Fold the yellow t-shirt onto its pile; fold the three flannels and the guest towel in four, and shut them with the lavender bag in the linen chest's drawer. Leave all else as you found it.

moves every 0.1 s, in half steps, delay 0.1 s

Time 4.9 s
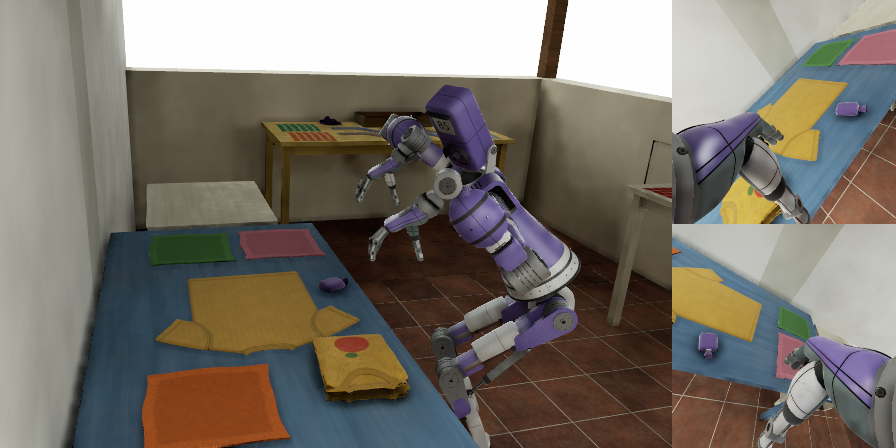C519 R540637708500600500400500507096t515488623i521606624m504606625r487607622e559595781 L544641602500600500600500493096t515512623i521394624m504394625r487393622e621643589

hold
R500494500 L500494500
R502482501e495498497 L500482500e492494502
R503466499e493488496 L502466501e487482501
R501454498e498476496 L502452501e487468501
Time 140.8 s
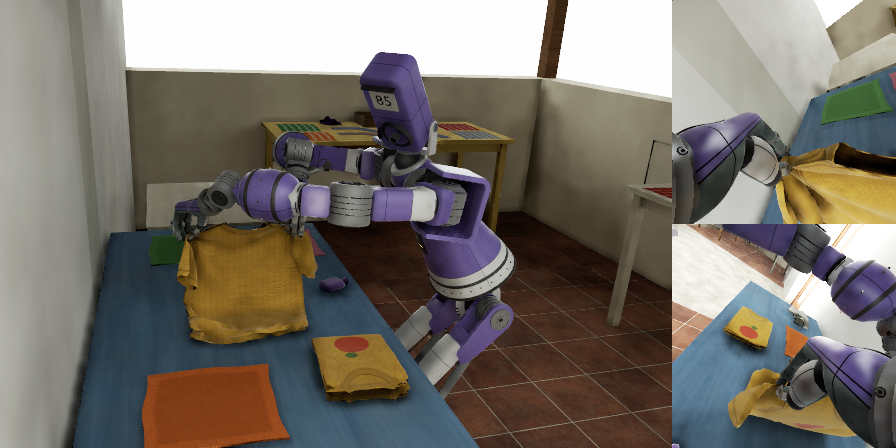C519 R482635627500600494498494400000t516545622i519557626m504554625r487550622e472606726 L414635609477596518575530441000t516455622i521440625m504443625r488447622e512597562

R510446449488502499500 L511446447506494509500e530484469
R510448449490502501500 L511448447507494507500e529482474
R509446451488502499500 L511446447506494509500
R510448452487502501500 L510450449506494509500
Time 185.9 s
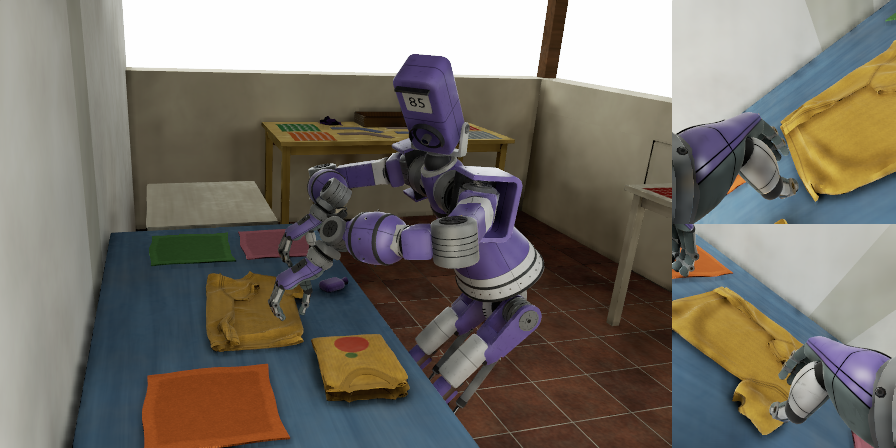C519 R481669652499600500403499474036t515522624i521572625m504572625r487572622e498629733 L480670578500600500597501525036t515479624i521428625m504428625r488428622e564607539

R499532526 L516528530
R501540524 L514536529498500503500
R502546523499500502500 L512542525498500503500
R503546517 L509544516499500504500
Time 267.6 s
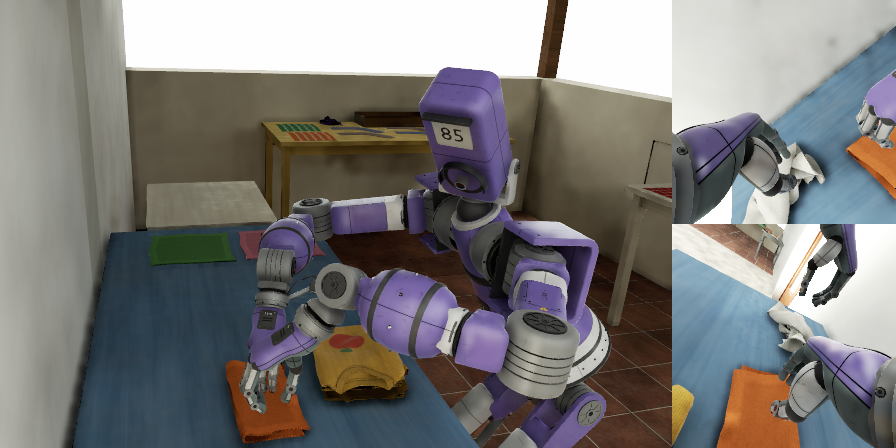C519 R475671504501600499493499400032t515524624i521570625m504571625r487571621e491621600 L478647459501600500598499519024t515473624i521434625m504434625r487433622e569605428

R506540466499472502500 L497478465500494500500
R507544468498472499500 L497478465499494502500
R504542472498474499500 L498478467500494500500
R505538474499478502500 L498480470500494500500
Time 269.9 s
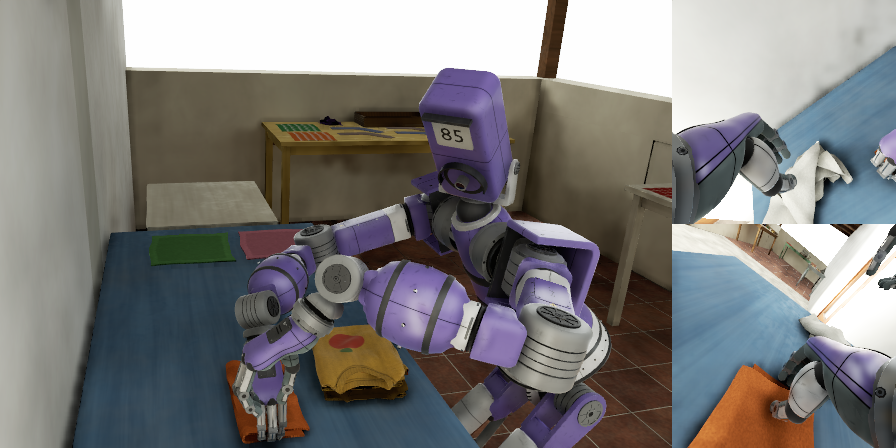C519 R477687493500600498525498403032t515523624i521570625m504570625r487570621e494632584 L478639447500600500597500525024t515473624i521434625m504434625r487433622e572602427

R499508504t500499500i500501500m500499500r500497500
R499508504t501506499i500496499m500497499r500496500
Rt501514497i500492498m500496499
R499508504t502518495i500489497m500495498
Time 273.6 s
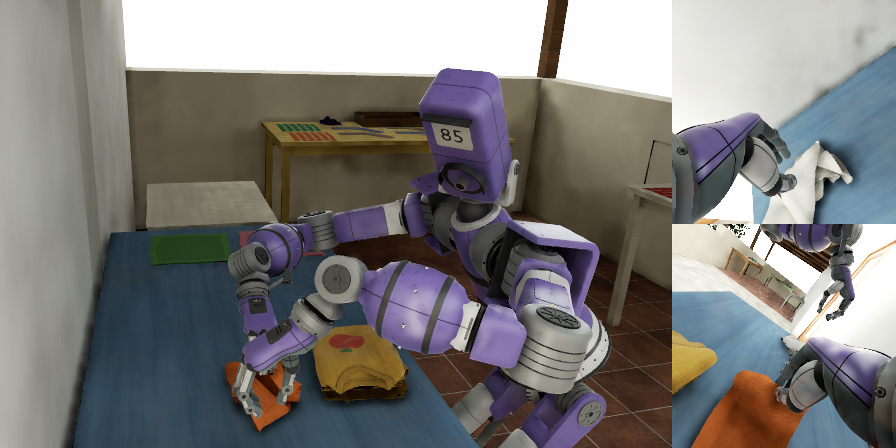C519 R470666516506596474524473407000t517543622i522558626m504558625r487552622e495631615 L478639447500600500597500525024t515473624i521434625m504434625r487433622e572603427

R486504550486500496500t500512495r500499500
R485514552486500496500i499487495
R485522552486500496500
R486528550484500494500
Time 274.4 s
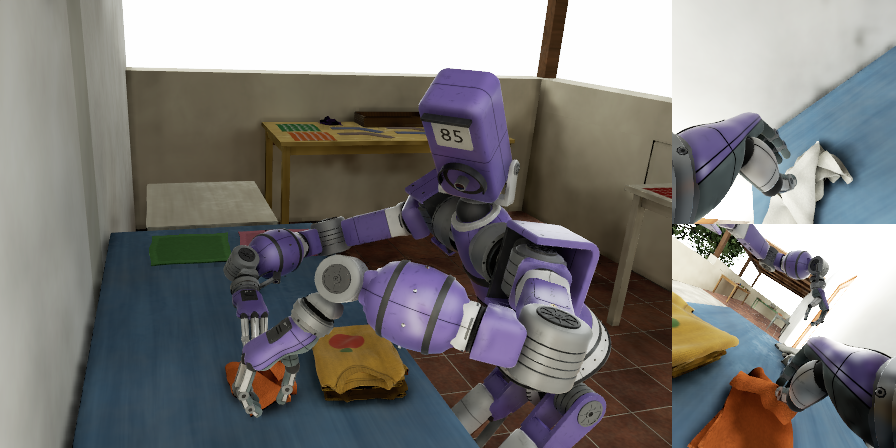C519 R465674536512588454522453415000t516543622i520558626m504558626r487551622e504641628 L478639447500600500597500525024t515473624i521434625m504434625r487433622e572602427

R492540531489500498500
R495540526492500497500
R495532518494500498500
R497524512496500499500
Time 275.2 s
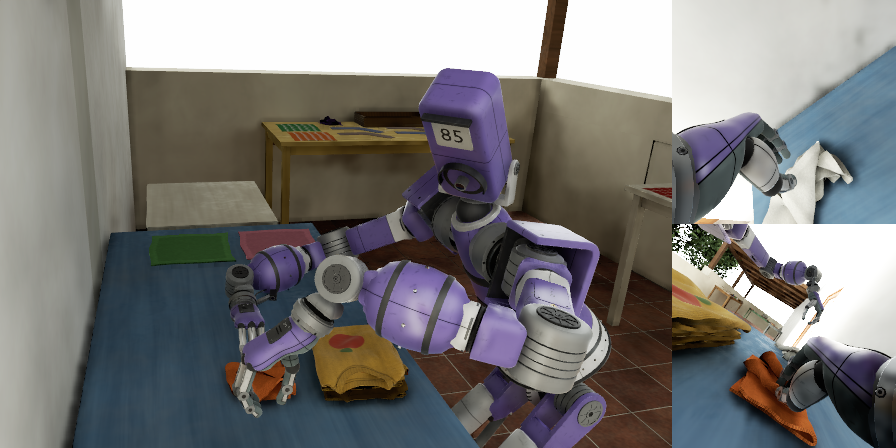C519 R463684543514583447521445419000t516543622i520558626m504558626r487552622e507647628 L478639447500600500597500525024t515473624i521434625m504434625r487433622e572602427

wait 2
Rt501510496i500488496m501493497r500501500
R500500500t500502499i500494497m501497498r500504500
R499498502503500499500t499491502i501503499m500504499r500509500
R499496502506500502500i500502500m500502500
R498496503508498503500t499485502i500508500m500508500r500511500
R498496506511498502500t500492501i500504500m500503500r500505500
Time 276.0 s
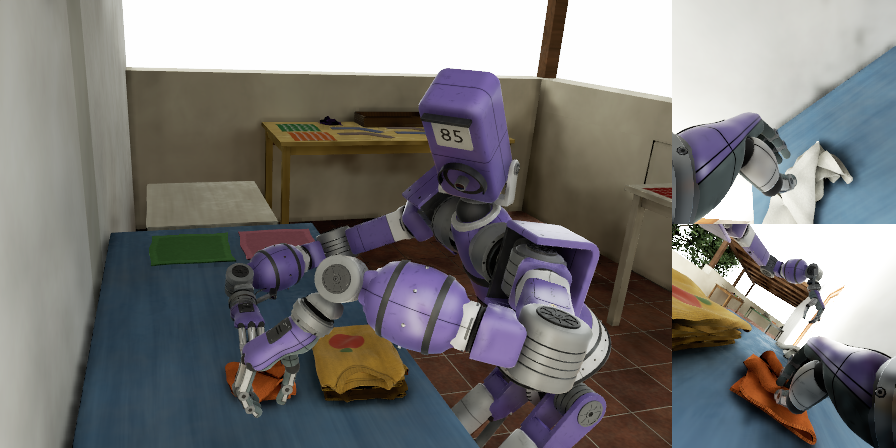C519 R463684544513585449521447418009t515536624i521560625m504560625r487560622e507646628 L478639447500600500597500525024t515473624i521434625m504434625r487433622e572602427

R497496508514500504500t500492501i500506500m500506500r500507500
R499496509514500504500r500504500
R499498509517500504500
R499500509521500504500t500499500e490472508
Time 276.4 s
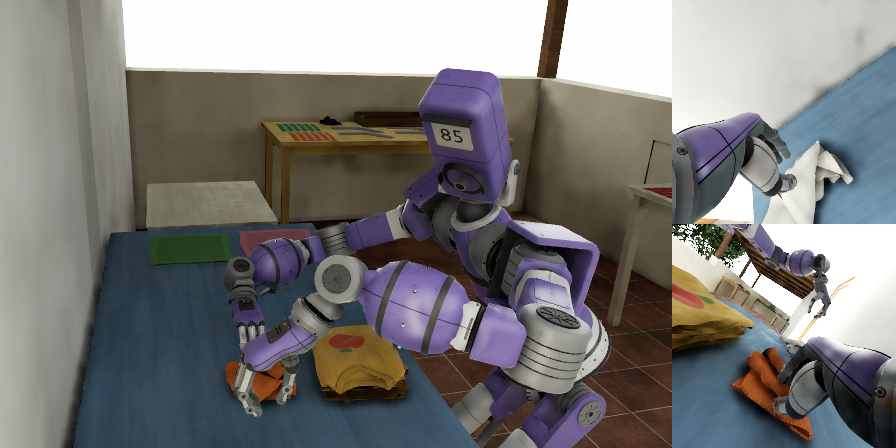C519 R463683546511590457523456413025t515527625i521567625m504567625r487568622e506643630 L478639447500600500597500525024t515473624i521434625m504434625r487433622e572602427

R498500511524500507500
R498498513526500508500
R499500516528500509500
R499500519531500508500
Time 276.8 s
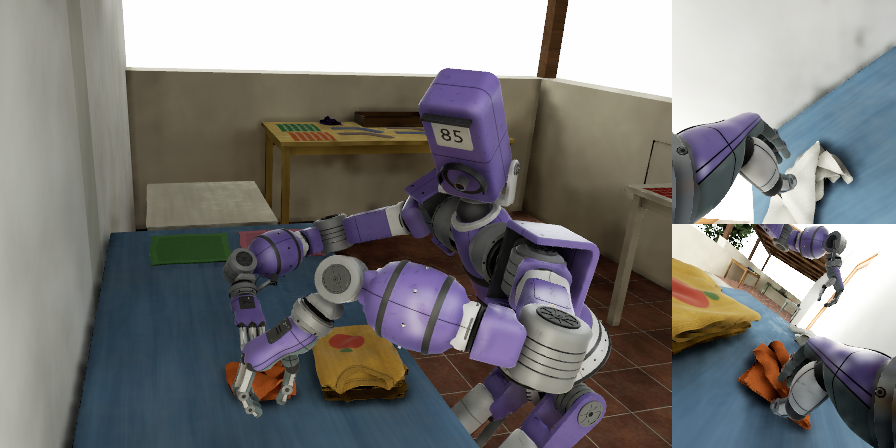C519 R462683549507596474525473407026t515526625i521567625m504567625r487568622e504637631 L478639447500600500597500525024t515473624i521434625m504434625r487433622e572602427

R498500525531500508500
R496498528531500508500
R496496528526500508500
R499492523521500504500
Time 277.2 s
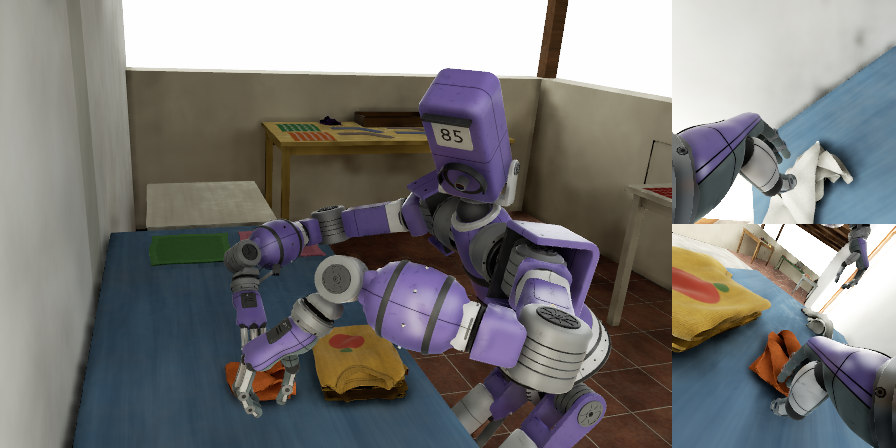C519 R461683555501600496526496403026t515526625i521567625m504567625r487568622e502631632 L478639447500600500597500525024t515473624i521434625m504434625r487433622e572602427

R500482514512506503500
R499468504506512502500
R499452497503520499500e502472516
R501436496500526500500e501464517
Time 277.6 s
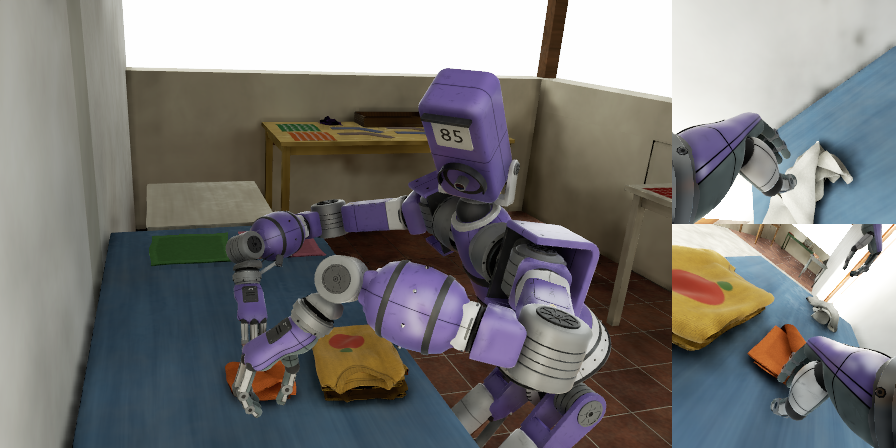C519 R461679558499600504520504402026t515526625i521567625m504567625r487568622e502627634 L478639447500600500597500525024t515473624i521434625m504434625r487433622e572602427

R502428494500530500500
R502426494500530500500
R500436493500526500500
R501450496500522500500
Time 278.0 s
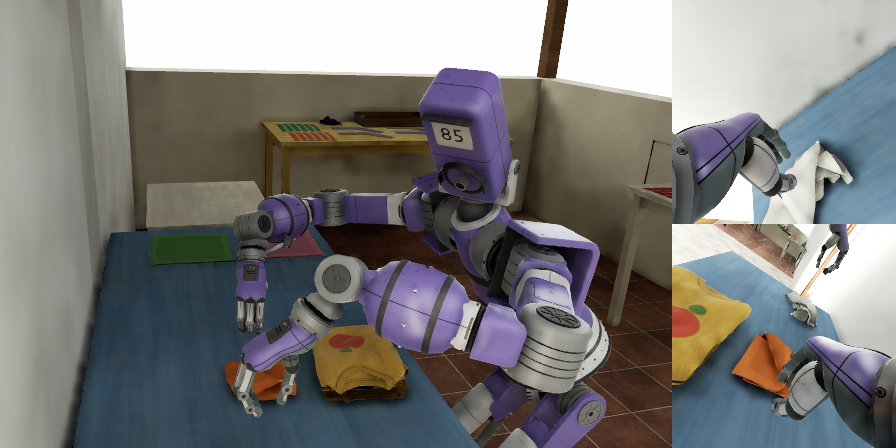C519 R461664556500600505499505400026t515526625i521567625m504567625r487568622e502620637 L478639447500600500597500525024t515473624i521434625m504434625r487433622e572602427

R501474498
hold
hold
hold
R498502489500504500500t500498500i500502500m500502500r500502500
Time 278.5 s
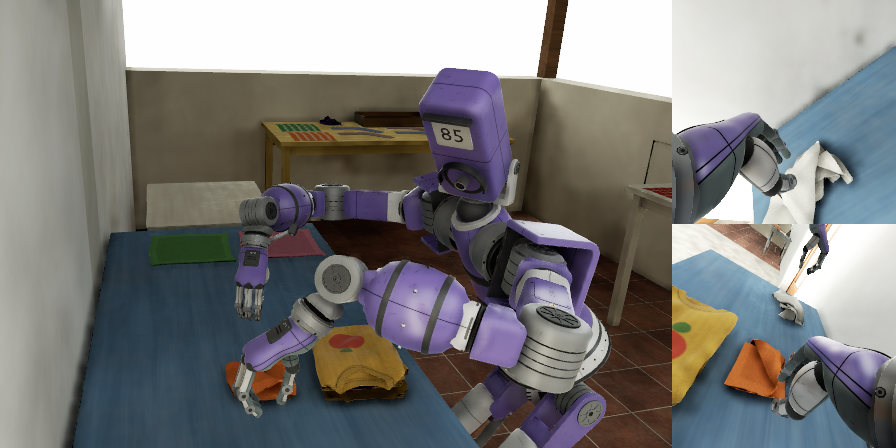C519 R462659556500600505491505400026t515526625i521567625m504567625r487568622e502619638 L478639447500600500597500525024t515473624i521434625m504434625r487433622e572602427

R499504476500508500500
R499506461498512499500
R499508451497516501500
R497510443497520501500
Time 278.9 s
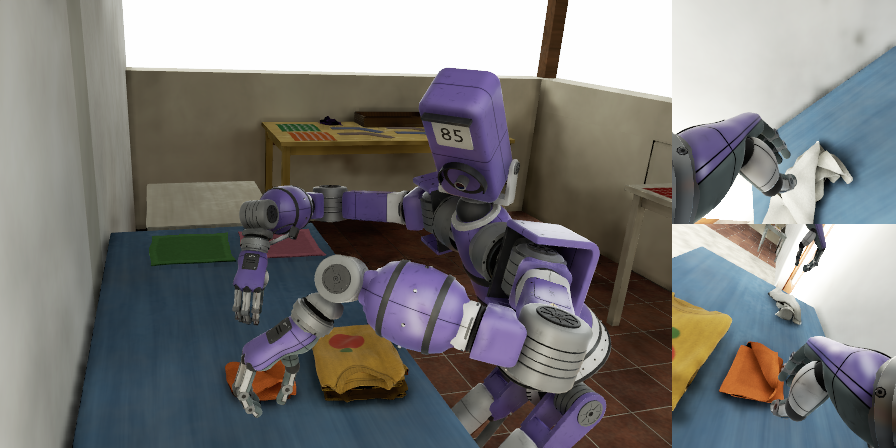C519 R461660550501600504485504401030t515525625i521569625m504569625r487570622e500620634 L478639447500600500597500525024t515473624i521434625m504434625r487433622e572602427

R498510438497522501500e481498463
R497510436499522502500
R498510434499522502500
R498512434497522501500
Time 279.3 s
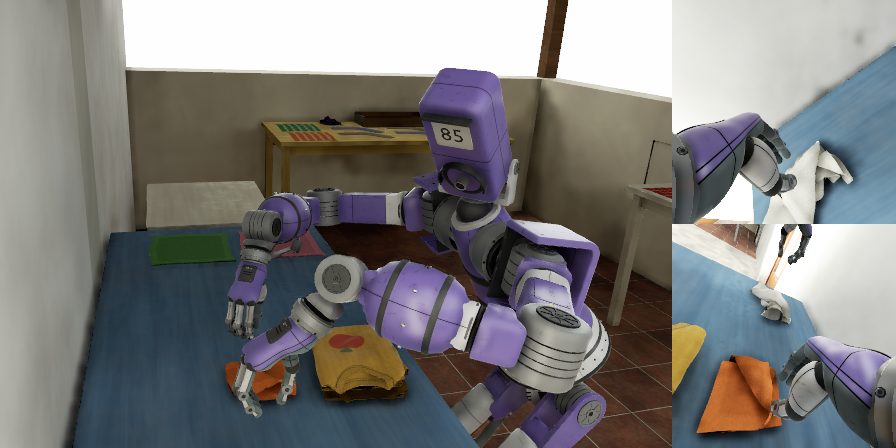C519 R461662537501600503469503405030t515524625i521569625m504569625r487570622e496620625 L478639447500600500597500525024t515473624i521434625m504434625r487433622e572602427

R498510434496522502500
R498510441496520502500
R498508448499518502500
R499506458499514502500
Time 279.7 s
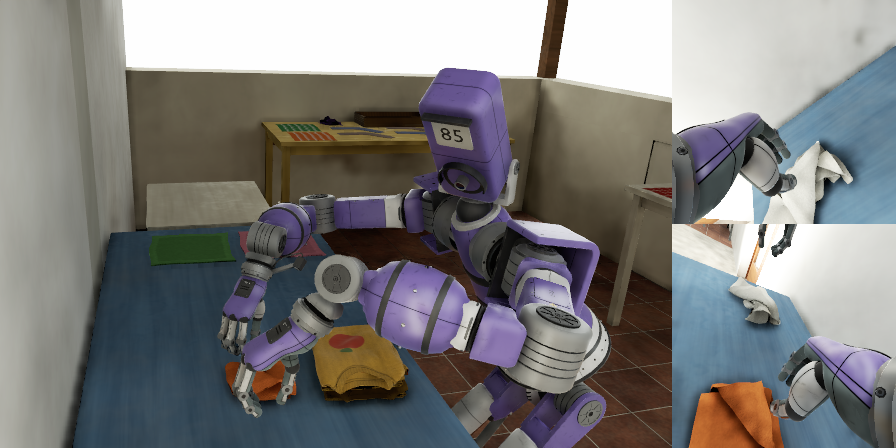C519 R460664523501600501455501411030t515524625i521569625m504569625r487570622e493622614 L478639447500600500597500525024t515473624i521434625m504434625r487433622e572602427

R500504471499510502500
R500504486
hold
R500500500
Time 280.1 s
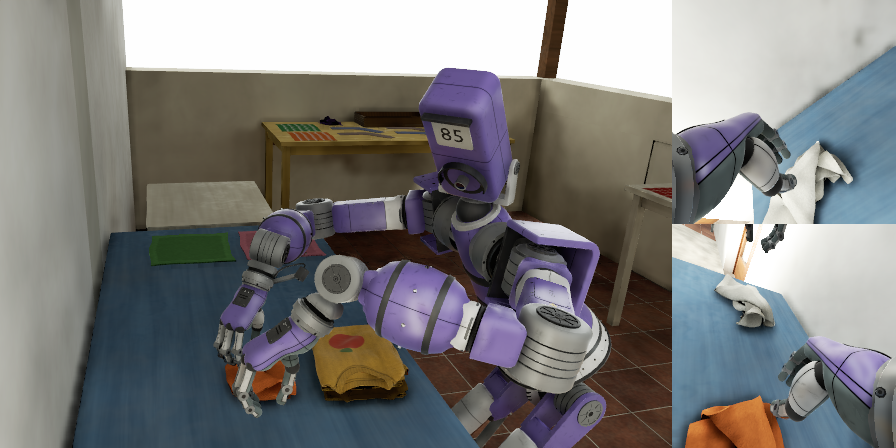C519 R460665518500600500449500414030t515524625i521569625m504569625r487570622e492622611 L478639447500600500597500525024t515473624i521434625m504434625r487433622e572602427

hold
R500500500
R500508500501498498500
R501518498504496498500
R501530496508492496500
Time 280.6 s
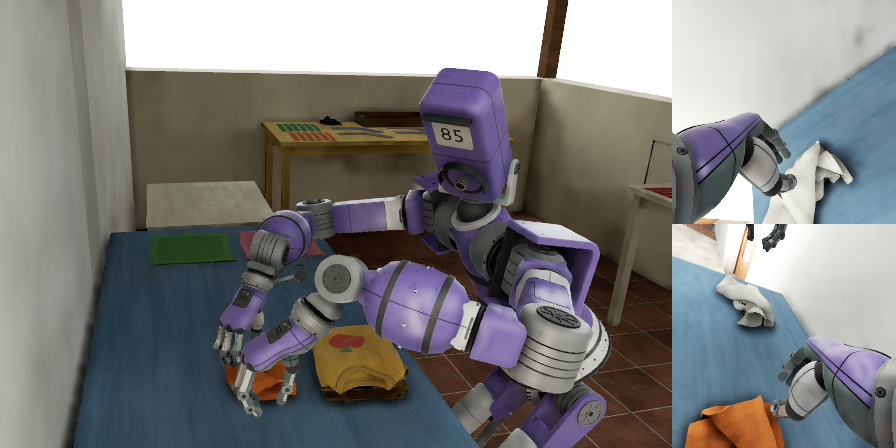C519 R460667518501600501451502413030t515524625i521569625m504569625r487570622e492623610 L478639447500600500597500525024t515473624i521434625m504434625r487433622e572602427

R501538496509490494500e498504482
R501546496511488495500
R501550496511486495500
R503550495511486495500
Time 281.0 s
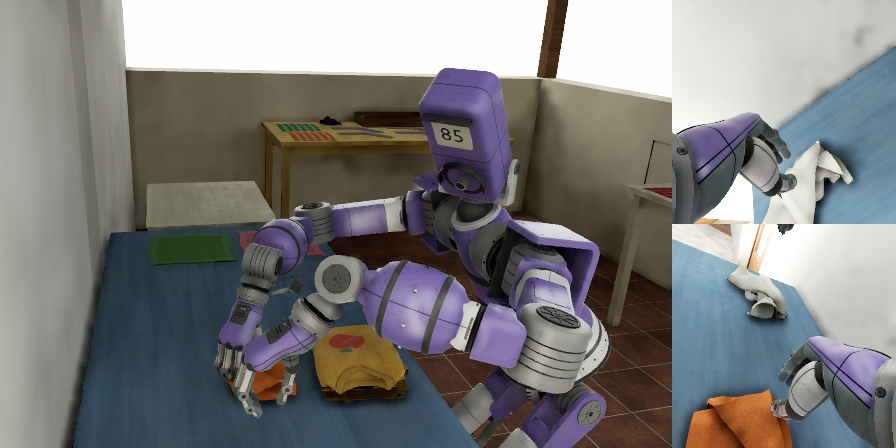C519 R460676517505599509459510409030t515524625i521569625m504569625r487570622e492625605 L478639447500600500597500525024t515473624i521434625m504434625r487433622e572602427

R502542494509488497500
R502532497509492497500
R501524498507494497500
R500514500
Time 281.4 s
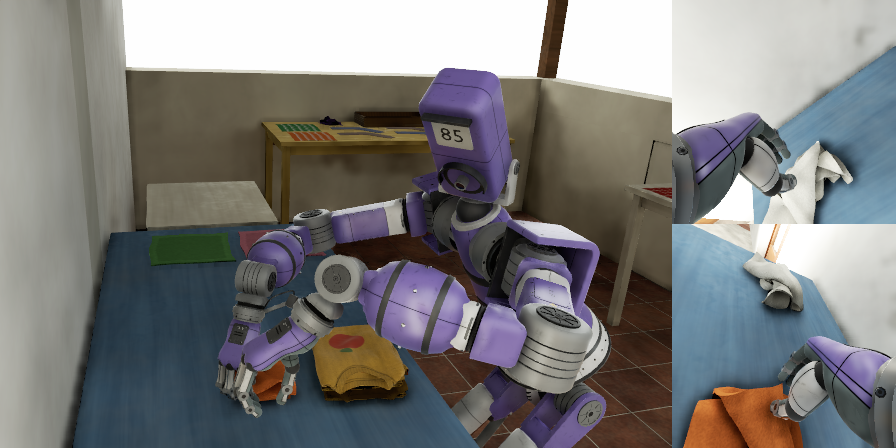C519 R461683517507599516465517408030t515524625i521569625m504569625r487570622e492627601 L478639447500600500597500525024t515473624i521434625m504434625r487433622e572602427

hold
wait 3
R500502500
hold
R500504500t500500499
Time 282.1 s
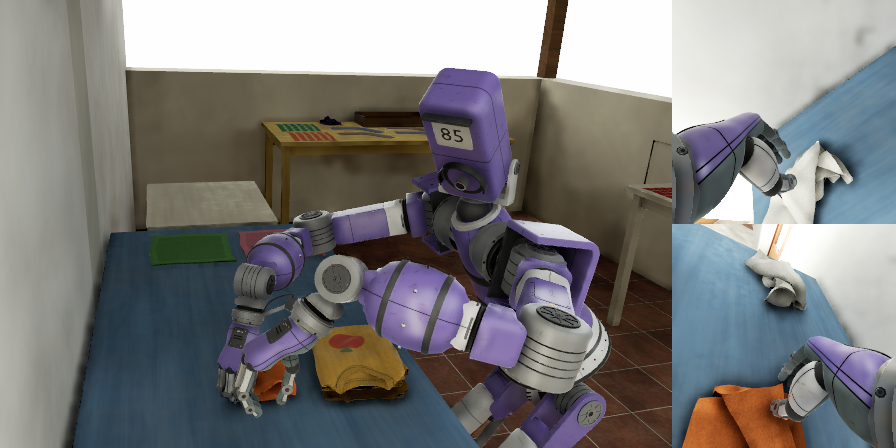C519 R461684517506599516466517408030t515524625i521569625m504569625r487570622e492628601 L478639447500600500597500525024t515473624i521434625m504434625r487433622e572602427

hold
R500504500
hold
hold
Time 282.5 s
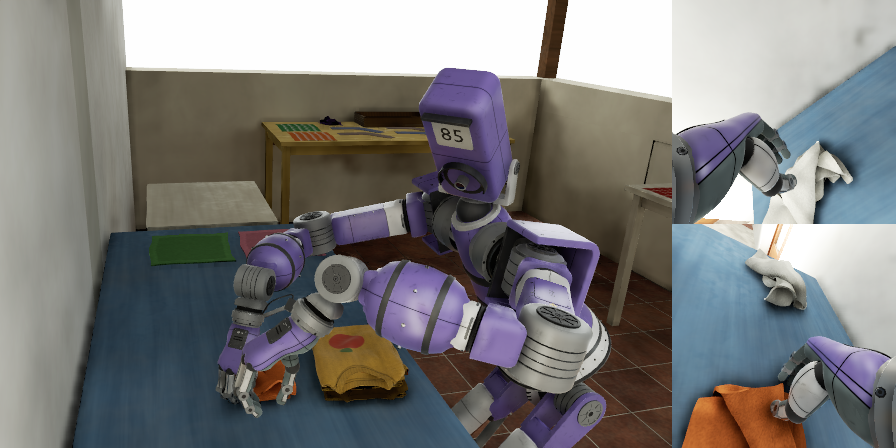C519 R461685517506599516466517408030t515524624i521569625m504569625r487570622e492628601 L478639447500600500597500525024t515473624i521434625m504434625r487433622e572602427

R500502500
Rt500501501i500497500m500497500r500497500
R500504500t500502500i500498500m500499500r500494500
Rt501509499i500494499m500497499r500494500
Rt501516496i500491497m500495498r500495500
Rt502517496i500491498r500497500
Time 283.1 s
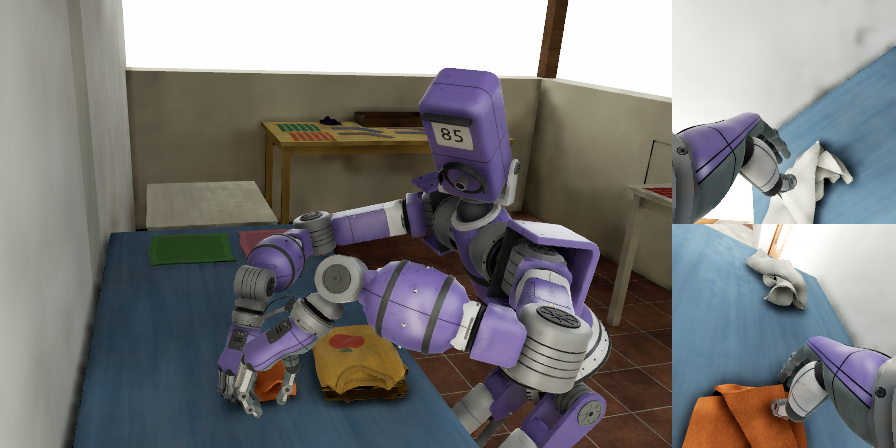C519 R461685517507599516466517408019t515530623i521563624m504566624r487564622e492628601 L478639447500600500597500525024t515473624i521434625m504434625r487433622e572602427

Rm500496499r500497500
Rt501504499i500498500r500497500
R500502500t500498501i500500501m500498501r500497500
Rt499496502i500501501r500497500
R500504500t499495502i500502501
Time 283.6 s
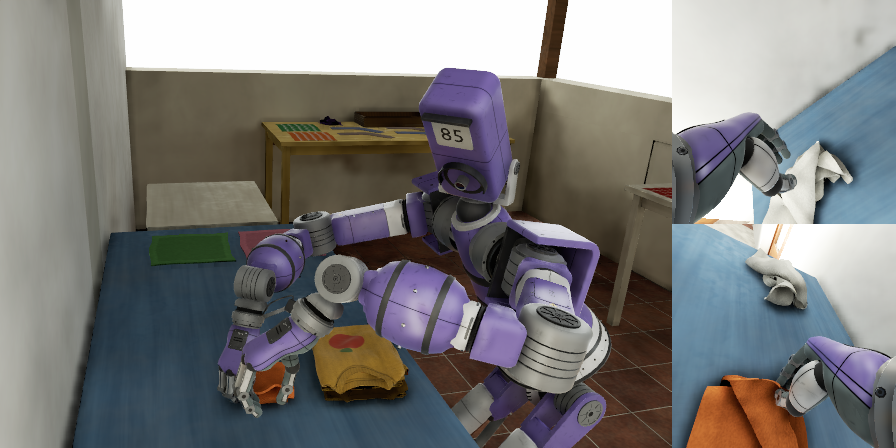C519 R461685517506599516466517408007t516538622i521559624m504562625r487559622e492628601 L478639447500600500597500525024t515473624i521434625m504434625r487433622e572602427

Ri500501500r500497500
Rm500499500
Rt500497501
Rt500496501i500501500m500501500r500501500
R500502500t500494502i500503501m500503501r500506500
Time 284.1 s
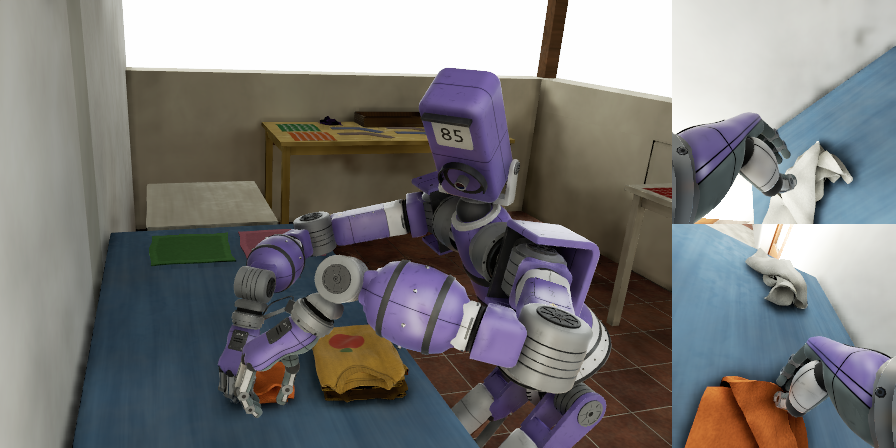C519 R461685517506599516466517408009t515536623i521560624m504561625r487557622e492629600 L478639447500600500597500525024t515473624i521434625m504434625r487433622e572602427

Rt500493502i500505501m500504501r500508500
Rt500495502i500502501m500501501r500505500
R500502500
R498502499t500500501i500498500m500497499r500498500
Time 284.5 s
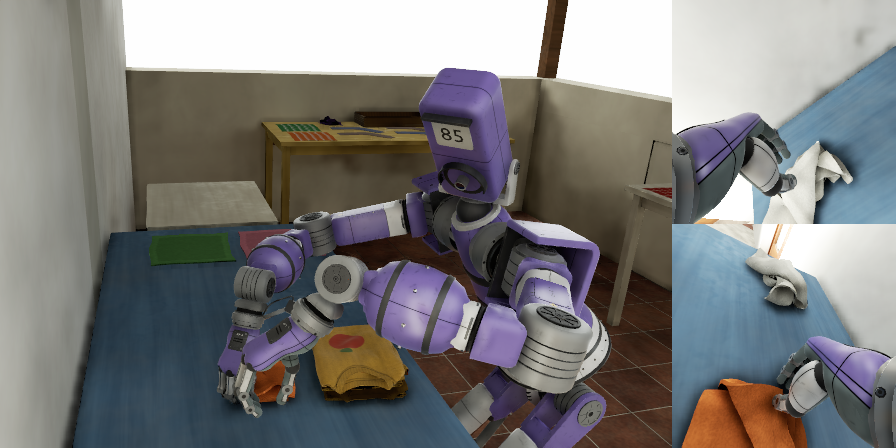C519 R461685517506599516466517408017t515532624i521564626m504564626r487564622e492629600 L478639447500600500597500525024t515473624i521434625m504434625r487433622e572602427

Ri500498500m500498499
Rt500502500i500497500m500497500r500497500
R498504499t500505499m500499500r500494500
Rt500510497i500495498m500498499
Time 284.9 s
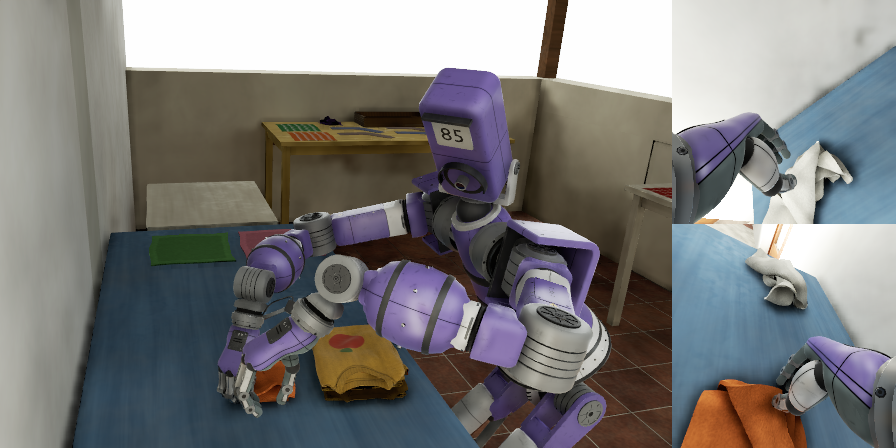C519 R461685516507598516466517408014t515532625i521561626m504561625r487561622e492629600 L478639447500600500597500525024t515473624i521434625m504434625r487433622e572602427

R499502497t500503499i500499500m500499500r500497500
Rt500507498i500497499m500498500r500497500
Rt501512496i500494498m500497499
Rt502517494i500492497m500496498
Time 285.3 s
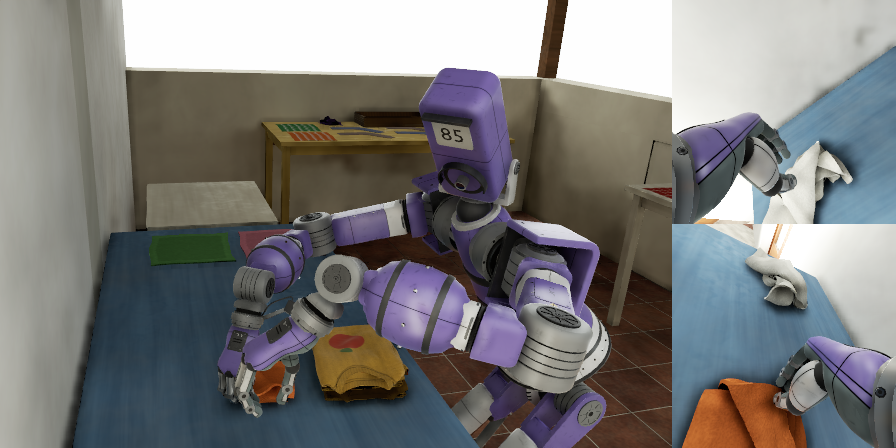C519 R460685516507598516466517408008t515536624i521558625m504559625r487556622e492629600 L478639447500600500597500525024t515473624i521434625m504434625r487433622e572602427

hold
R499502497
Rt501505499i499496499m500499500
R498502499t501504499
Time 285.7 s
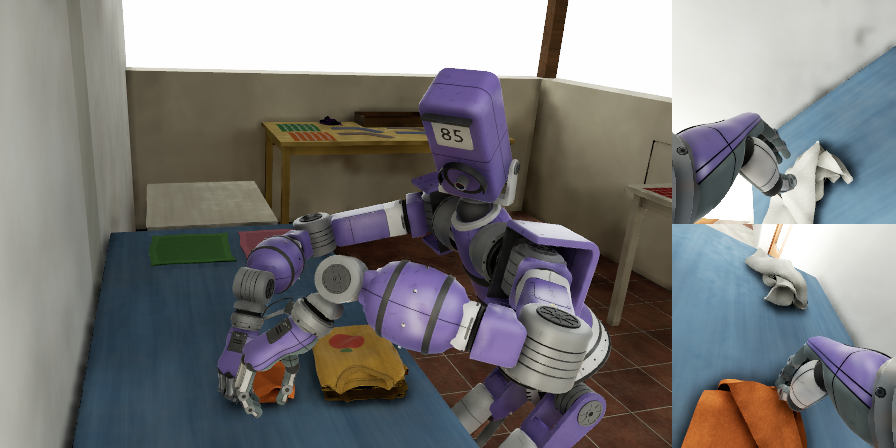C519 R460686516507599516466517408000t515547620i521555624m504556623r487555622e492629599 L478639447500600500597500525024t515473624i521434625m504434625r487433622e572602427

Ri499495498m500499500r500499500
R500502500t502506498i500493498m500498500r500498500
R500502500
hold
R500504500t502507497i499492497m500498499r500499500
hold
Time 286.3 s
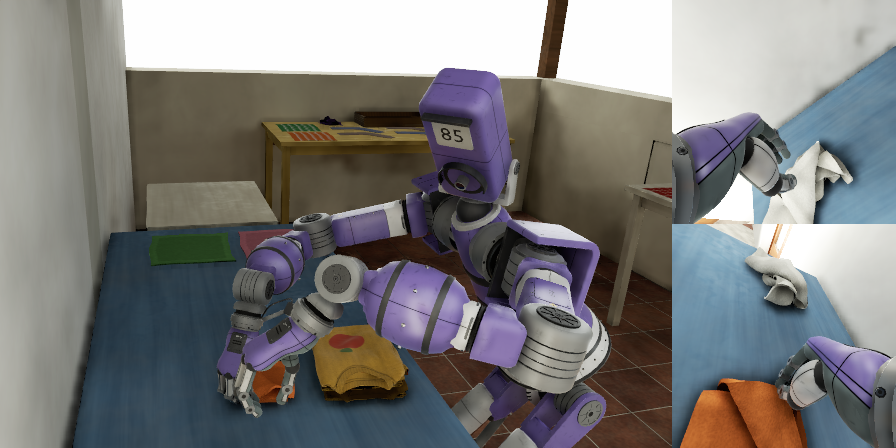C519 R460686516506599516466517408000t515547621i522555625m504555624r487553622e492629599 L478639447500600500597500525024t515473624i521434625m504434625r487433622e572602427

hold
hold
hold
R499502502
hold
hold
R500502500
hold
hold
R500502500
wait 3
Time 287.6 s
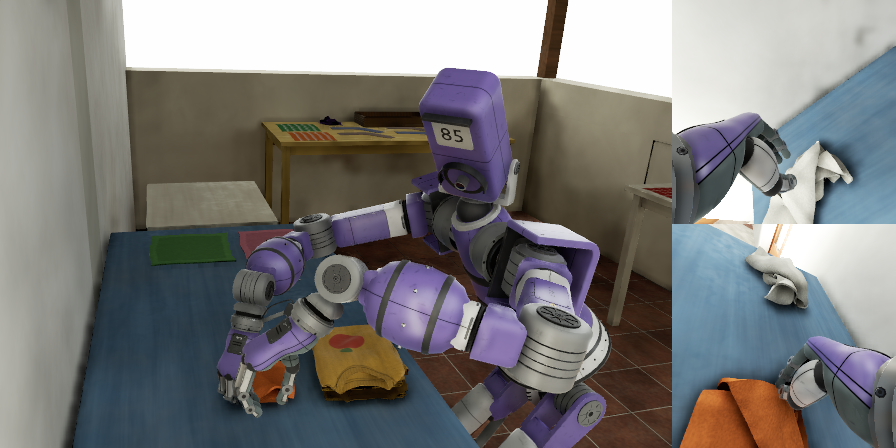C519 R460687516506599516466517408000t514547621i521555624m504554623r487552622e492629599 L478639447500600500597500525024t515473624i521434625m504434625r487433622e572602427

R502504501
hold
R500502500
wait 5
R502496504
R503490507499500502500
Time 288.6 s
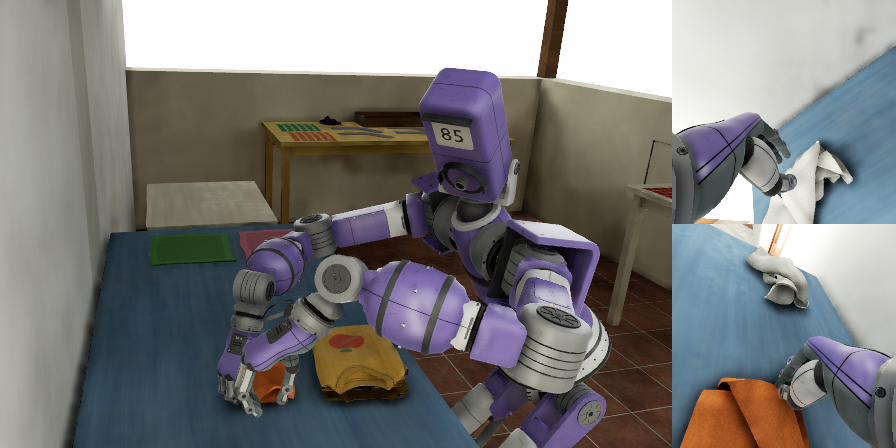C519 R460687516506599516466517408000t514548621i521555624m504554623r487552622e492629599 L478639447500600500597500525024t515473624i521434625m504434625r487433622e572602427

R505482511496502502500
R507476512494504501500
R507470514493504503500
R507468514493504503500
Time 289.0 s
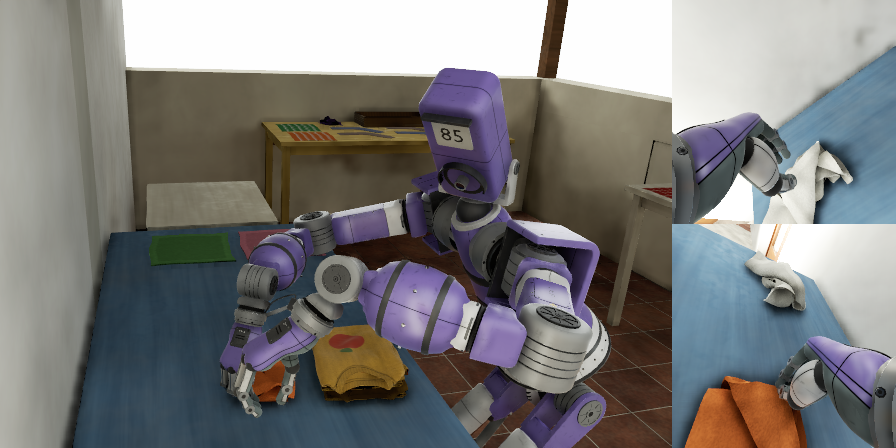C519 R462683518505599513464514408000t514548621i521555624m504554623r487552622e492628605 L478639447500600500597500525024t515473624i521434625m504434625r487433622e572602427

R507470514496504502500
R508472513496502502500
R507478512496502502500t501492504i500501501m500501502r500497500
Rt501495504i500498501m500499502r500495500
